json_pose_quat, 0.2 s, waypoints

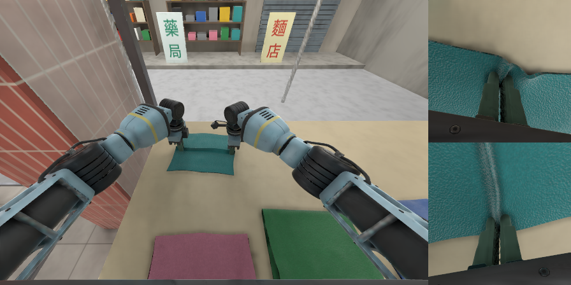R 638 -83 816, 0 0 -100, 100 -9 0, 4. L 660 155 816, -1 -1 -100, 100 -9 -1, 4. Base. Head 0 45. Camera 192 0 1318, 71 0 -71, 0 -100 0
{"right": {"position": [0.638, -0.083, 0.816], "rotation": [0.001, -0.739, -0.673, 0.002], "gripper": 0.004}, "left": {"position": [0.660, 0.155, 0.816], "rotation": [0.000, -0.739, -0.673, 0.009], "gripper": 0.004}, "base": [0.000, 0.000, 0.000], "head": [-0.001, 0.785]}

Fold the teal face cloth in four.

{"right": {"position": [0.638, -0.083, 0.818], "gripper": 0.000}, "left": {"position": [0.660, 0.156, 0.818], "rotation": [-0.003, -0.739, -0.673, 0.005], "gripper": 0.000}, "head": [-0.003, 0.785]}
